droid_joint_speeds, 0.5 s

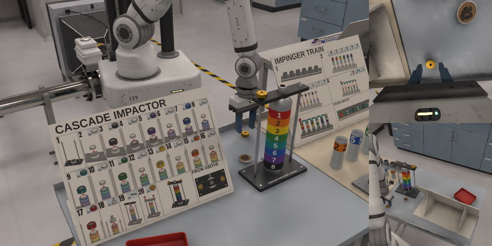R joints -47 40 126 0 13 34, 344 301 38, 1 1 -100, 22 -98 -1, 42. Torso joints 542. Base. Camera 1305 -193 683, -83 24 -51, 30 95 -3

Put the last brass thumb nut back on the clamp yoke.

[0.00, 0.11, -0.02, 0.00, -0.08, 0.00, 0.61, 0.000, 0.000, 0.000, 0.000]
